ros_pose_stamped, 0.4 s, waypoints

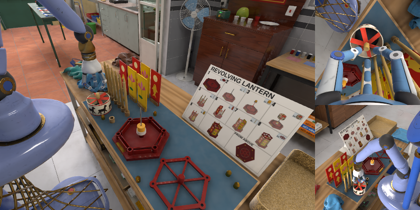R 379 143 945, 0 -1 -100, 98 21 0, 31, tips 0 -24 147, 20 12 146, -20 12 147. Base. Camera 187 -594 1396, 49 61 -62, 80 -60 4
pose: {position: {x: 0.3790, y: 0.1428, z: 0.9446}, orientation: {x: 0.628, y: 0.778, z: -0.005, w: 0.002}}
gripper: {position: 0.0310}
thumb: {thumb_x: 0.0000, thumb_y: -0.0236, thumb_z: 0.1469}
index: {index_x: 0.0201, index_y: 0.0117, index_z: 0.1463}
middle: {middle_x: -0.0204, middle_y: 0.0119, middle_z: 0.1466}
base: {forward: 0.0000, left: 0.0000, turn_left: 0.000}

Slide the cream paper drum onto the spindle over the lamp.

pose: {position: {x: 0.3775, y: 0.1397, z: 0.9140}, orientation: {x: 0.631, y: 0.775, z: 0.001, w: -0.007}}
gripper: {position: 0.0314}
thumb: {thumb_x: 0.0000, thumb_y: -0.0228, thumb_z: 0.1470}
index: {index_x: 0.0205, index_y: 0.0120, index_z: 0.1466}
middle: {middle_x: -0.0207, middle_y: 0.0122, middle_z: 0.1468}
base: {forward: 0.0000, left: 0.0002, turn_left: 0.000}
